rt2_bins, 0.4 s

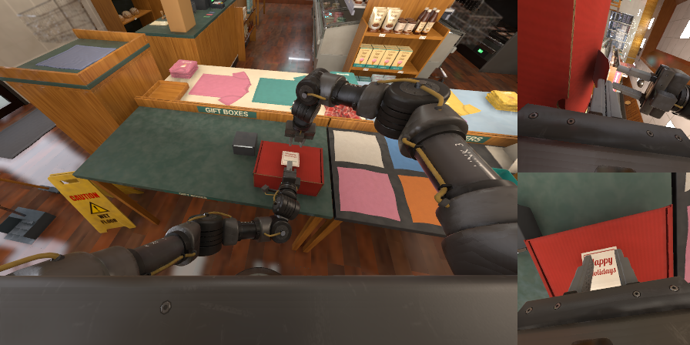R 666 -164 979, 22 -4 -98, -18 -98 0, 35. L 574 -131 947, 98 -18 -11, 11 -2 99, 0. Base. Head 0 54. Camera 122 0 1521, 58 0 -81, 0 -100 0

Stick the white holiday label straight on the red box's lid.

0 127 137 112 129 134 127 173 127 128 120 129 132 128 255 128 128 128 128 128
